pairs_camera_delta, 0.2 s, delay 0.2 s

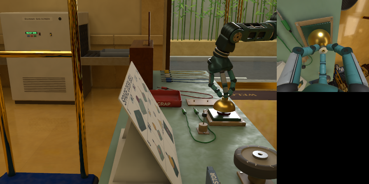R 351 7 1098, 21 97 11, 74 -9 -67, 23, tips 0 -19 152, 18 10 152, -17 10 152. Base. Camera 1323, 0 -96 -29

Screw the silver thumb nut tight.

position x=+2 y=+0 z=+0 rotation rx=+0.1 ry=+49.5 rz=+14.7 grip=-16 thumb thumb_x=+0 thumb_y=+9 thumb_z=-4 index index_x=-11 index_y=-6 index_z=-5 middle middle_x=+12 middle_y=-7 middle_z=-6 | base forward=+0 left=+0 turn_left=+0.0
